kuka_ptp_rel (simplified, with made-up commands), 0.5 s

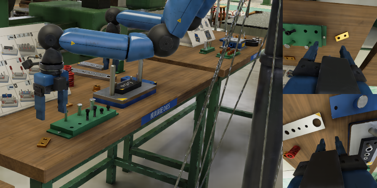R joints -4 21 71 0 -92 104, 567 -183 74, 2 0 -100, -99 17 -2, 35. L joints 28 17 78 0 -96 135, 491 429 81, 0 0 -100, 29 96 -1, 74. Torso joints 801. Base. Camera -127 1456 529, 30 -90 -30, -94 -33 7

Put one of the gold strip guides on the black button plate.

L: PTP_REL {A1 5.02, A2 4.03, A3 -12.13, A4 -0.06, A5 8.07, A6 25.38}
